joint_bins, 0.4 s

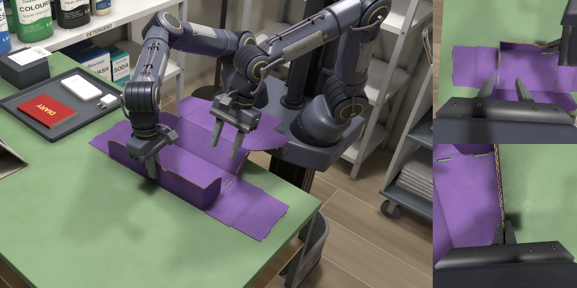R joints -1 64 43 50 -48 86 -59, 613 -40 40, -4 14 -99, 100 6 -3, 3. L joints -38 25 -19 92 -17 56 30, 506 93 136, 27 -4 -96, 5 -100 6, 46. Torso joints 461. Base. Camera 1268 599 881, -64 -44 -63, -62 78 8

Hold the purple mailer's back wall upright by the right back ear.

128 129 128 127 128 128 128 0 100 98 115 193 80 92 178 108 128 128 128 128
